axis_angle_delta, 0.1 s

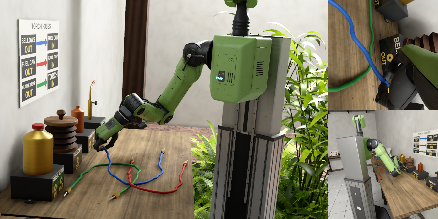R 389 -368 61, -15 -44 -88, 98 -17 -9, 1, tips 18 36 106, 18 58 107, 7 45 63, -10 43 55. Base. Camera 1416 780 558, -75 -62 -21, -65 76 6

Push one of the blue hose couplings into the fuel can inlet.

position: 4.5 2.7 0.1; rotation: 0.25 -0.42 0.87 7.4; gripper: 0.0; thumb: 0.1 1.0 -0.5; index: 0.2 -0.9 -0.5; middle: 0.0 -0.1 0.1; ring: 0.0 -0.1 0.1
base: 0.0 0.0 0.0
